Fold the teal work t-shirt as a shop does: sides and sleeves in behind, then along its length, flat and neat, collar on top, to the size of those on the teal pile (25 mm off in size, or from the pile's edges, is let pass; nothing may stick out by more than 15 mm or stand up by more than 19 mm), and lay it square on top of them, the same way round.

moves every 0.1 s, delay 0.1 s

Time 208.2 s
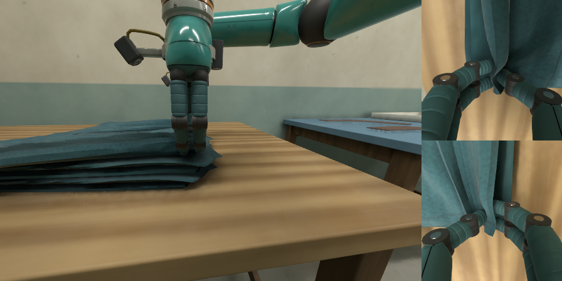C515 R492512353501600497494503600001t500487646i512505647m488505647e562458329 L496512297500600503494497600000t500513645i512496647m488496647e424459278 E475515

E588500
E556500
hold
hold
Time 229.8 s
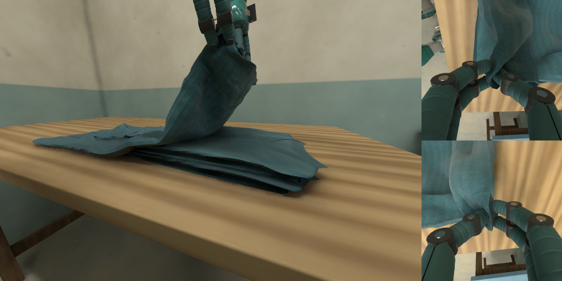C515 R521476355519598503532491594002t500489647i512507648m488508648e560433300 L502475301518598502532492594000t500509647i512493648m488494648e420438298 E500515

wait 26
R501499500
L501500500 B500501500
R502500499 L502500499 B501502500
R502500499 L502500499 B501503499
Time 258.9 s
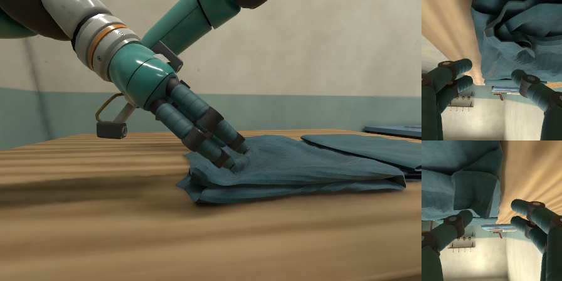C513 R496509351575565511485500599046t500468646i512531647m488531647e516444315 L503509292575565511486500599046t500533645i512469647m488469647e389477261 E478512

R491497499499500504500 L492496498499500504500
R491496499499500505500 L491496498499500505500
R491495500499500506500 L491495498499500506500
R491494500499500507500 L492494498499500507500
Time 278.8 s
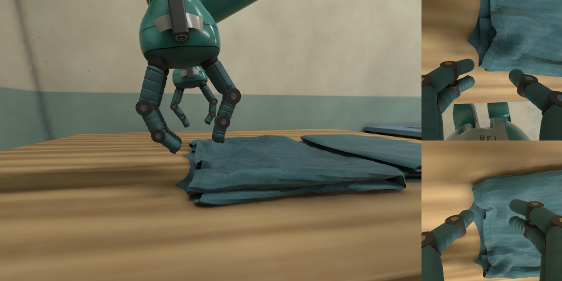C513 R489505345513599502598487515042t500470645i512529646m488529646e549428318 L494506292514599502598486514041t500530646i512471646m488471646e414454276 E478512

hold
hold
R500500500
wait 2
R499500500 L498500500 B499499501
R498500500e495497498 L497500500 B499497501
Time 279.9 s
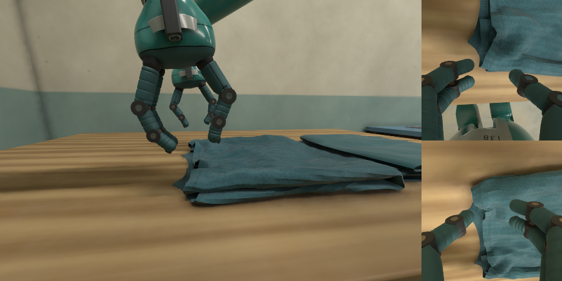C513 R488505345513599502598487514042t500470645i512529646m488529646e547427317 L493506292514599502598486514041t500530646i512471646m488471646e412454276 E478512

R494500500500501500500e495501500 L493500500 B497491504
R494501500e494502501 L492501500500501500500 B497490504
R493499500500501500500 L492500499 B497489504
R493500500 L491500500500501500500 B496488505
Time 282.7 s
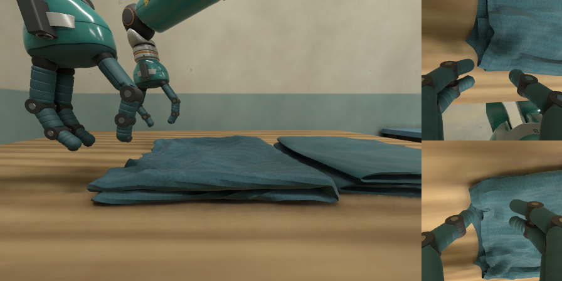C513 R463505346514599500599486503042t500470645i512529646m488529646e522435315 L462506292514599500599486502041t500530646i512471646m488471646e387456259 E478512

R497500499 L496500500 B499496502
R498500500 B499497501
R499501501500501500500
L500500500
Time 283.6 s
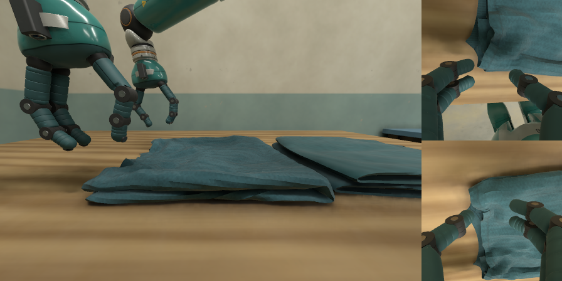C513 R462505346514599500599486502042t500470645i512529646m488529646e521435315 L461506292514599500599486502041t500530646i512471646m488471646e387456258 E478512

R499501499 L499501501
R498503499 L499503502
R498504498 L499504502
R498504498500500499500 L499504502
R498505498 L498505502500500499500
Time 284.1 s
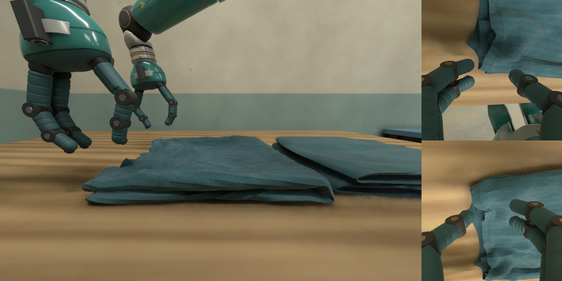C513 R461506345514599500599486502042t500470645i512529646m488529646e521436315 L460507293514599500599486502041t500530646i512471646m488471646e386456258 E478512

R497506498 L498506502
R497507498 L498506503
R498507498 L498506503
R498507498500500499500 L498507502
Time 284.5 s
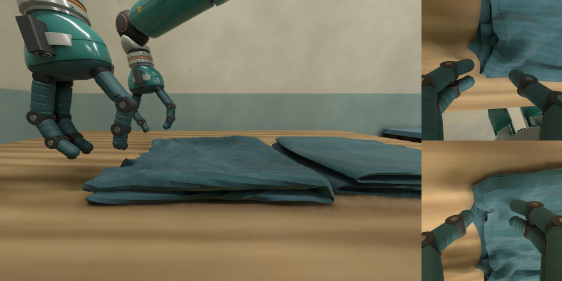C513 R460508344515599500599485502042t500470645i512529646m488529646e519437315 L459509294515599500599485502041t500530646i512471646m488471646e386458258 E478512

R498508498 L499507501
R499509499 L499508501
R500509500 L500508501
R500509500 L500508500
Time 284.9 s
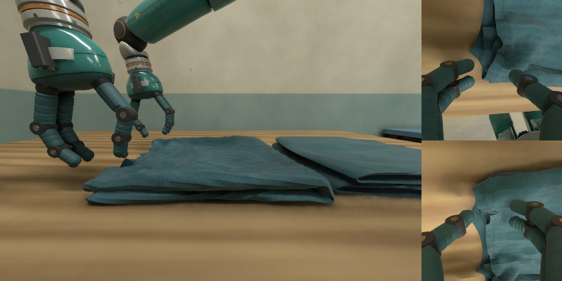C513 R460512344516599500599484502042t500470645i512529646m488529646e518439315 L459513295515599500599485502041t500530646i512471646m488471646e386460258 E478512

R500509499 L500508500
R500509499 L500508500
R500508500 L500508499
R500507502 L500507498
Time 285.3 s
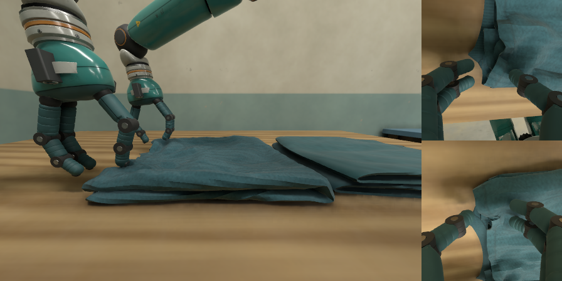C513 R460516343516599500599484502042t500470645i512529646m488529646e518441315 L459516295515599500599485502041t500530646i512471646m488471646e385462258 E478512

R499507504 L500506497
R499506505 L500506496
R500505505 L500505496
R501503505 L500504496
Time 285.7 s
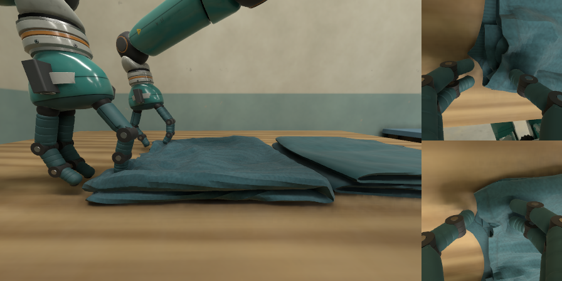C513 R459519345515599500599485502042t500470645i512529646m488529646e517443316 L459519294515599500599485502041t500530646i512471646m488471646e385464258 E478512

R500503505 L500503496
R500503504 L500503496
R500502503
R500501502 L500501499
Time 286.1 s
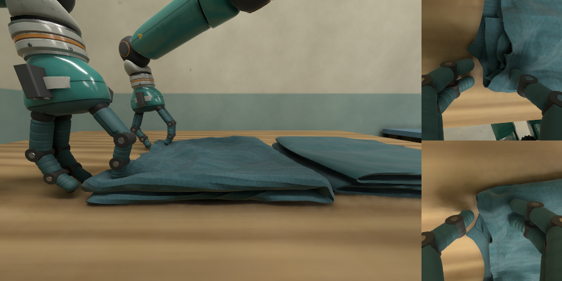C513 R459520347515599500599485502042t500470645i512529646m488529646e516445316 L459520292515599500599485502041t500530646i512471646m488471646e384464257 E478512

hold
hold
hold
Ri500499500
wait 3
R500501500 L500501500
R500502500 L500502500
R500503500
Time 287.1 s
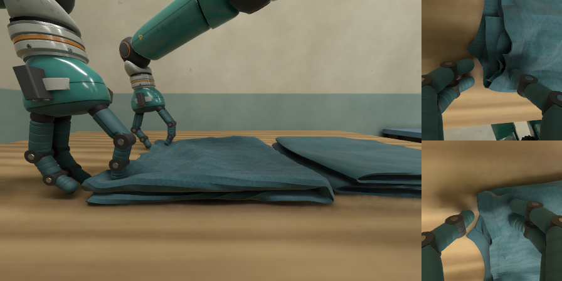C513 R459521347515599500599485502042t500470645i512529646m488529646e516445316 L459521292515599500599485502041t500530646i512471646m488471646e384464257 E478512

L501502500
R501502500i500500501 L501502500
R501502500 L500502500
L500502500
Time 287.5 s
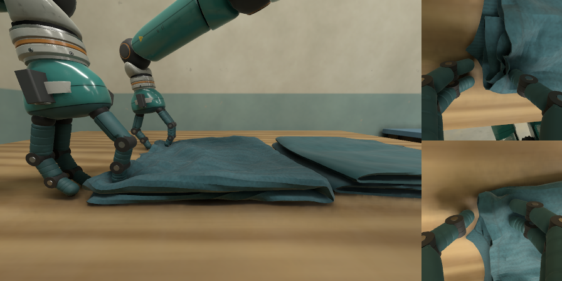C513 R460521347515599500599485502042t500470645i512529647m488529646e516446316 L459521292515599500599485502041t500530646i512471646m488471646e384465257 E478512

R500501500 L500502500
R500502500 L500502500
Ri500499500 L500502500
hold
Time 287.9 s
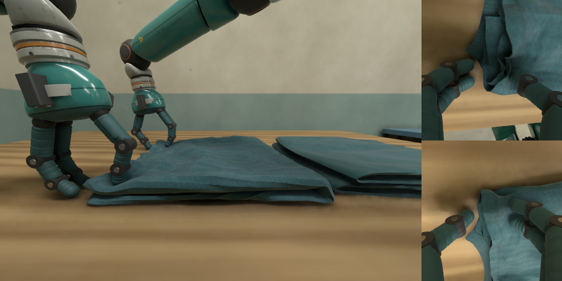C513 R460522347515599500599484502042t500470645i512529647m488529646e516446316 L459522292515599500599485502041t500530646i512471646m488471646e384465257 E478512

Ri500499499
hold
Ri500500499
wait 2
Lt500501500m500500501
R500501500500500501500 L501501500t500501499
R500502500500500503500 L501502500500500502500m500499501
R501503501500500504500i500500501 L501503500500500504500
R501503501500500505500 L501503500500500504500
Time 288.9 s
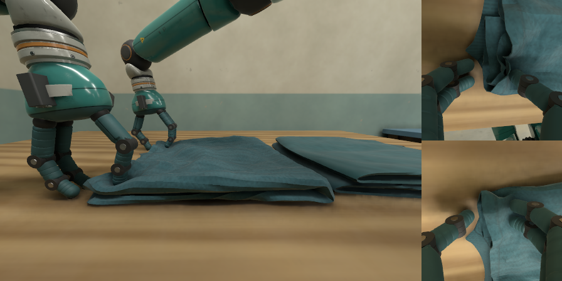C513 R460522347514599500599486502042t500470645i512529646m488529646e517446317 L459522292514599500599486502042t500530645i512471646m488471647e385465258 E478512

R500503500500499505500 L501502500500500504500
R500503500499499505500 L501503500499500505500t500501501
R500503500499500504500 L500503500499500504500
L500502500
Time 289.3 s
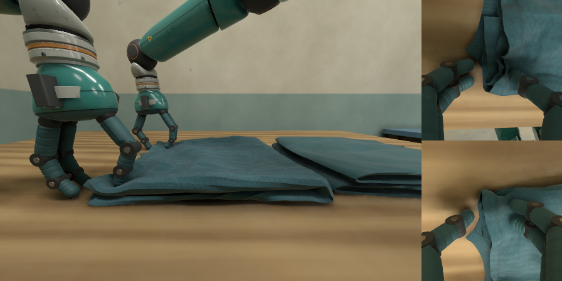C512 R460522347508600501600492502042t500470645i512529646m488529646e521444318 L460523292508600501600492502042t500530644i512471646m488471647e388464261 E478512

Lm500501499
R500503500 Lt500502501
Rm500499501
Ri500499501 L499502500
R499503500 Lt500503501
Lt500503501
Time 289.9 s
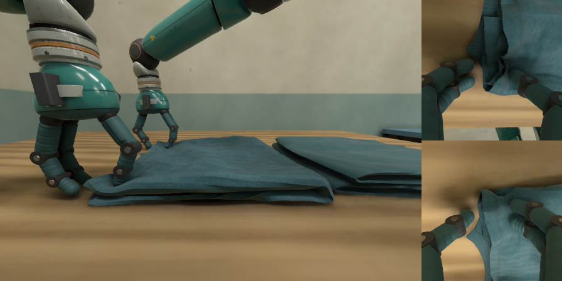C512 R460522347506600500600494502042t500470645i512529647m488529647e523444319 L459522292507600500600493502041t500530645i512471646m488471646e388464261 E478512

R500503500
Lt500502501
hold
R500503500500500499500t500505500i500494500m500494500 L500503500500500500500t500496501i500504501m500504501
R500503500500500496500 L501503500500500497500t500496500m500504500
R500503500499500495500t500505500i500494500m500494500 L501502500500500496500t500495500i500505500m500505500
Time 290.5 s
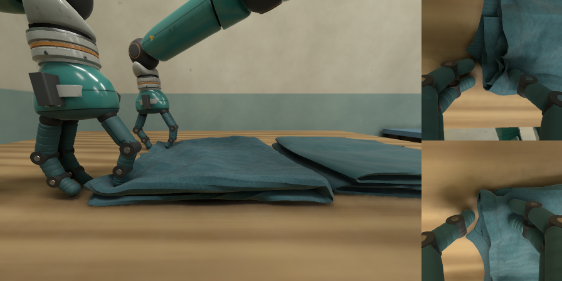C512 R460522347508600501600492502038t500472645i512527647m488527647e522444318 L460522292508600500600492502038t500528646i512473647m488473647e388464261 E478512

R501502500499500497500t500505500i500494500m500494499 L500502500499500497500t500495500i500506500m500505500
R502502500500500498500t500505500m500493499 L501502500499500498500t500495500i500506500m500505500
Rt500505500i500494500 L501502500500500499500t500495500i500505500m500505500
R501501500500499498500t500505500i500494500m500495500 L501502500500500499500t500495500i500506500m500505500
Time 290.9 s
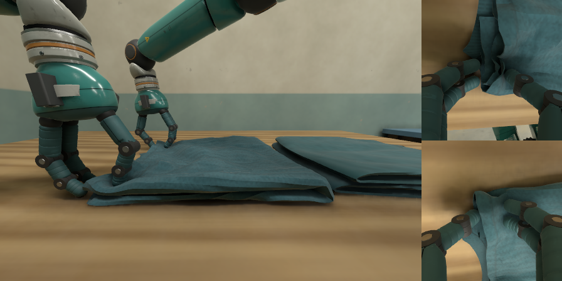C513 R461522347513599500599487502026t500478645i512522647m488521647e519445317 L461522292513599500599487502028t500524646i512479647m488479647e386465259 E478512

R502501500t500505500i500494500m500495500 L501502500500500498500t500495500i500506500m500505500
R501502500500500498500t500505500i500494499m500495500 L501502500500500498500t500495500i500506500m500505500
R501502501500501497500t500505500i500493499m500495500 L501502500500500497500t500494500i500506500m500505500
R502502500500500497500t500505500m500495500 L501502500500500497500t500494500i500506500m500505500
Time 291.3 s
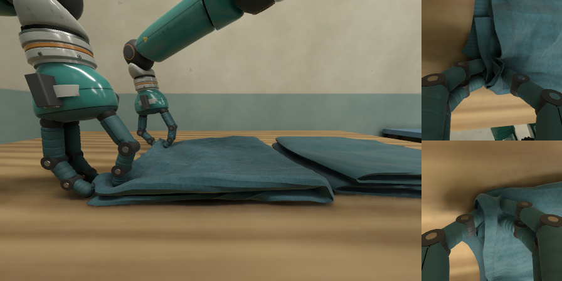C513 R462522347515599501599485503018t500482646i512518647m488516647e518445317 L461522292515599501599485502020t500521646i512484647m488483647e386466259 E478512

R502502500500500497500t500506500i500494500m500494500 L500501500499500497500t500494500i500506500m500505500
R502501500500500496500t500506500i500495500m500494500 L500502500499500497500t500493499i500506499m500505500
R501502500499500495500t500506500i500495500m500494500 L501502500500500496500t500493499i500507499m500505500
R501502500499500495500t500507499i500494499m500493499 L501502500500500496500t500498499i500506499m500506500
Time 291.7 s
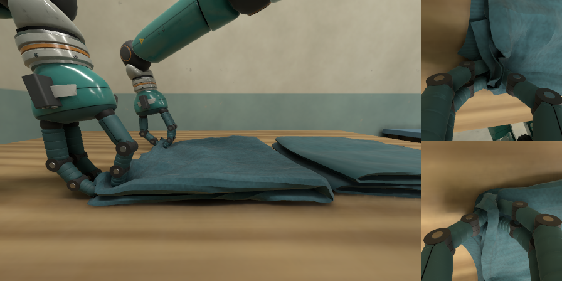C513 R463522347521598501598479502007t500488646i512513647m488511647e516446316 L462522292521598500598479501008t500515646i512491647m488489647e384467257 E478512

R502502500500500496500t500505499i500494499m500493499 L501502500500500496500i500506500m500506500
R502502500500500496500t500502499i500493500m500492499 L501501500500499496500i500506500m500506500
R501502500500500496500m500497499 L500501500500499496500i500506500m500506500
Ri500493499 L500502500t500496499i500503499m500503499
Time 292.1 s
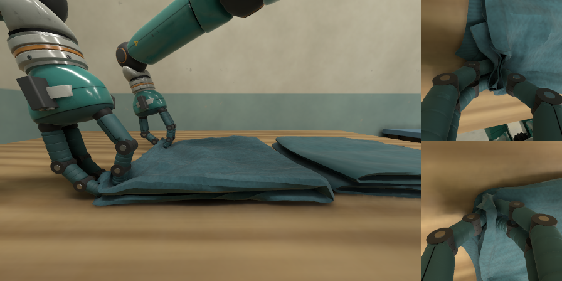C513 R463522347527596500596473502004t500488647i512510648m488508648e513448315 L463522292527596501596473502003t500515646i512496648m488495648e382469255 E478512

R500502500i500491498 Lt500489496i500507496m500507496
Rt500506498i500494498m500494498 Lt500483493i500511494m500511494
Rt500512495i500491496m500490496 L500501500t500482492i500513493m500512493
Rt500518492i500487493m500486494 Lm500512494
Rt500519491i500485493m500485494
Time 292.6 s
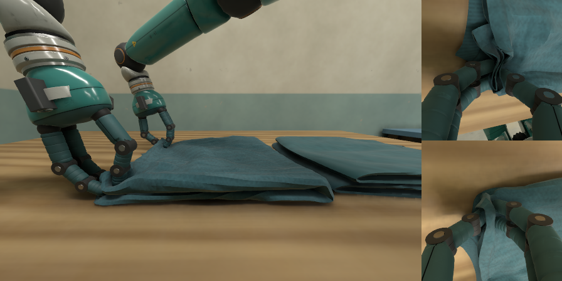C513 R463522347528596501596472502002t500489647i512508648m488507647e512448314 L463522292528596501596472502001t500514646i512496647m488497646e382469254 E478512

hold
Rm500485493
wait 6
R501500500 L501499500
R501497500500500501500 L501496500500500501500
R501495500500500503500 L501493500500501503500
R502493500500500503500 L502492501500501503500
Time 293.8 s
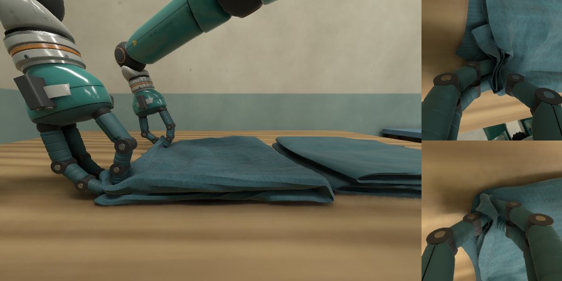C513 R464521347528596501596472502000t500490646i512507647m488507648e512447314 L463522292528596501596472502001t500514646i512496647m488497646e382469255 E478512

R502492500499500503500 L502492501500500503500
R501492500499500503500 L501492500499499503500
R501493500500500503500 L502492500499500503500
R501494500500500502500 L502494500500500502500
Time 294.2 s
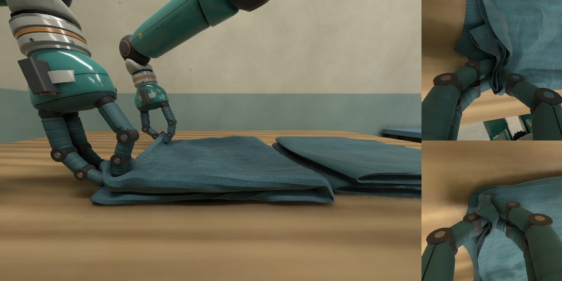C513 R464518347523597500597477502000t500490646i512506647m488507648e516444316 L463518292523597500597477502001t500514646i512496647m488497646e384466257 E478512

R501497500500500501500
hold
hold
hold
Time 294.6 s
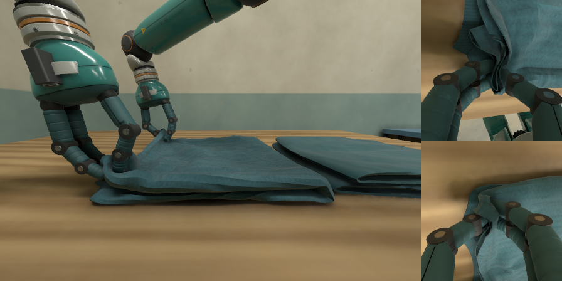C513 R465516347521598500598479502000t500490646i512506647m488507648e518443316 L464517292521598500598479502001t500514646i512496647m488497646e385465258 E478512

L500499500
Rt500516492i500488494m500487494 Lt500484493i500512494m500510495
R499501501500500501500t500505496i500499497m500497497 L499501500500500501500t500493496i500501497m500500498
R499502501t500487499i500516499m500515499 L498502500t500509500i500483500m500482501
R499502501500500501500t500477500i500522500m500526499 L498502500500500501500t500520500i500476499m500475500
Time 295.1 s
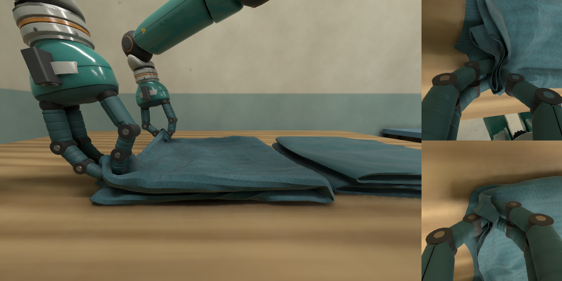C513 R464517348521598500598479502000t500490645i512507646m488508647e518443316 L464517292521598500598479502001t500513645i512494647m488495646e385465258 E478512

R499502501500500502500t500473500i500524500m500526500 L498502499500500501500t500522501i500477500m500477500
R499501500t500484500i500518500 L498501499500500501500t500514500i500483500m500483500
R499500500500500501500i500510500 L498500500500500502500t500505500
R497500500500500501500m500502500 L498500500
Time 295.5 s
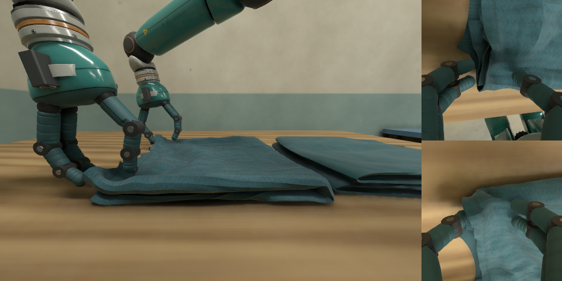C513 R464517348519598500598481502051t500465645i512532646m488533647e519443316 L463517292519598500598481502047t500534645i512470647m488470647e385465258 E478512

R497499500500500502500 L498499500500500501500
R497499499 L497499500500500501500
R497498500 L497498500500500501500
R497498500500500501500 L497498500500500501500
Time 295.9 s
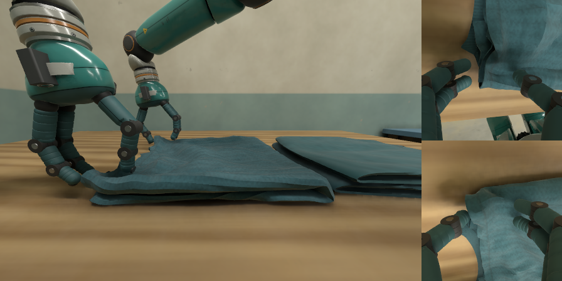C513 R463517348517599500599483502053t500464645i512534647m488534647e519443317 L461517292517599500599483502050t500535646i512467647m488467647e385464258 E478512

R498498499 L498498500500500501500
R499498499500500501500 L499498501500500501500
R499498500500500501500 L499498501500500501500
R499498500 L499498501500500501500
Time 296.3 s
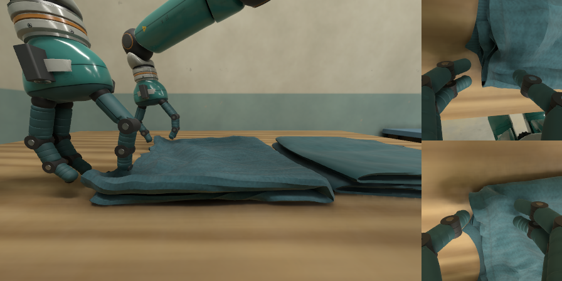C513 R462516347515599500599485502053t500464645i512534647m488534647e519443316 L461516292516599500599484502050t500535646i512467647m488467647e385463258 E478512

R499497499500500501500 L499497501500500501500
R499497499 L499497500
R500497499 L499497500500500501500
R500498499 L499497501
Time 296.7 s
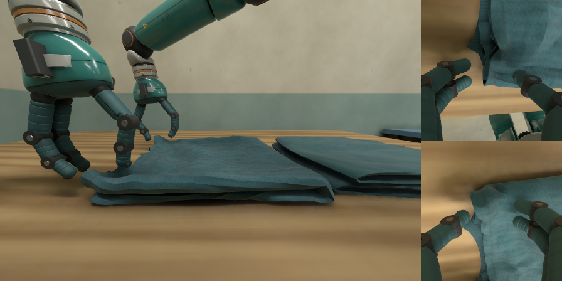C513 R461515347514599500599486502053t500464645i512534647m488534647e519442316 L460515292514599500599486502050t500535646i512467647m488467647e385462258 E478512

R500498499500500501500 L500498501
hold
hold
hold
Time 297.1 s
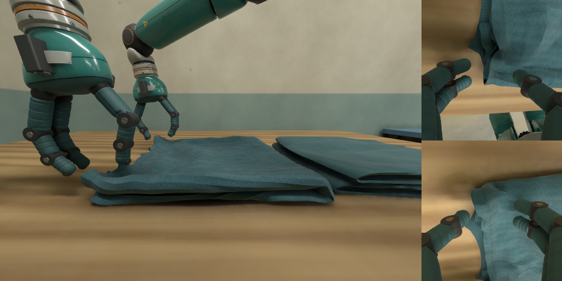C513 R461514347513599500599487502053t500464645i512534647m488534647e520441317 L460514292514599500599486502050t500535646i512467647m488467647e386462258 E478512

R499502500500500499500 L501502500
R499504500500500498500 L502504500
R500506501500500498500 L502506500
R500507501500500498500 L502507499
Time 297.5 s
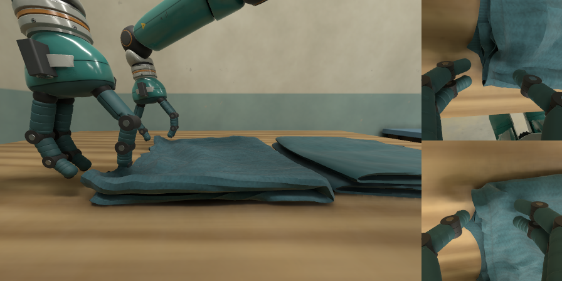C513 R461515347515599500599485502053t500464645i512534647m488534647e519442316 L460515292514599500599486502050t500535646i512467647m488467647e386462259 E478512

R500509500 L503508499
R500509500 L503509500
R500509500 L502509500
R500508500 L501508500500500501500
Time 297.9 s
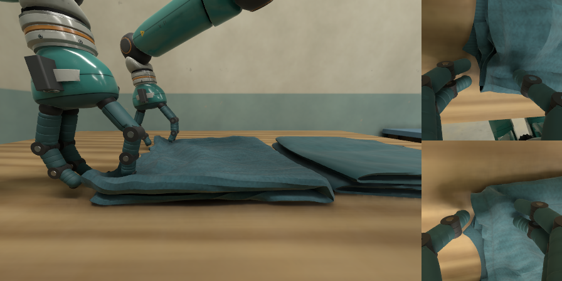C513 R461519347517599500599483502053t500464645i512534647m488534647e518444316 L462519292514599500599486502050t500535646i512467647m488467647e387464259 E478512

R501506500 L500506500
R501505500 L500505500
L500503500
hold
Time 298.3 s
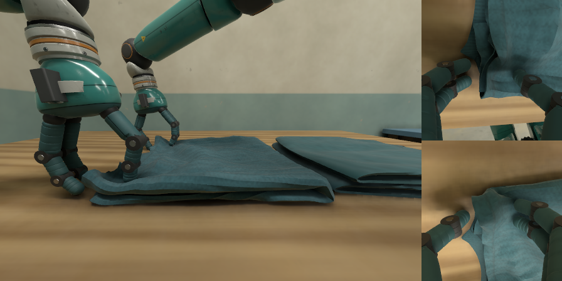C513 R461521347517599500599483502053t500464645i512534647m488534647e518446317 L462521292513599500599487502050t500535646i512467647m488467647e387466260 E478512

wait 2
R500501500
L500501500
R500502500 L500502500
R500503500 L501503500
R501503500 L501503500
